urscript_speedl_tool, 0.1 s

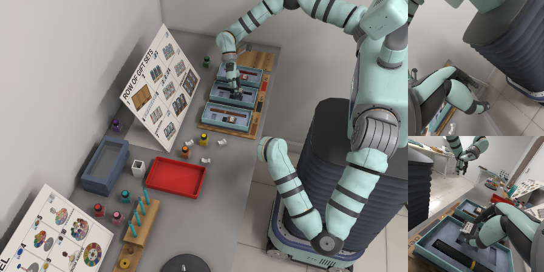R 134 1066 1054, 34 91 -24, -28 -14 -95, 16, tips 13 20 104, 14 59 106, 5 38 53. L 243 1049 701, -4 100 2, -45 0 -89, 23, tips 13 -15 104, 13 -64 106, 6 -37 62. Base. Camera 1142, 0 79 61, 100 0 0

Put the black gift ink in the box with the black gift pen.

speedl(in_tool([-0.002, -0.004, 0.015, -0.01, -0.04, -0.03]), a=5) # right
rq_move(252) # right
set_thumb([0.000, 0.000, 0.000]) # right
set_index([0.000, 0.000, 0.000]) # right
set_middle([0.000, 0.000, 0.000]) # right
speedl(in_tool([0.000, 0.000, 0.000, 0.00, 0.00, 0.00]), a=5) # left
rq_move(183) # left
set_thumb([0.000, 0.000, 0.000]) # left
set_index([0.000, 0.000, 0.000]) # left
set_middle([0.000, 0.000, 0.000]) # left
set_base([0.000, 0.000, 0.00])
